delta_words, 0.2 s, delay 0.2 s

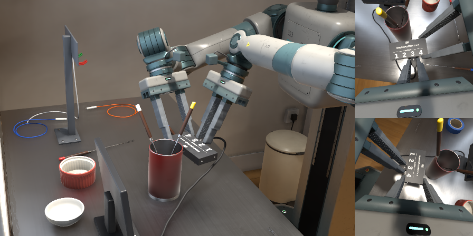R 34 552 1054, 32 84 -44, -81 0 -59, 60. L 101 548 1048, -35 91 -24, -58 -1 81, 19. Camera 650, 2 43 90, 100 -5 0

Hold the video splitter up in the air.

R right 1 near 1 tipaway 0 close 11 L right 3 up 1 away 3 tipaway 0 close 19
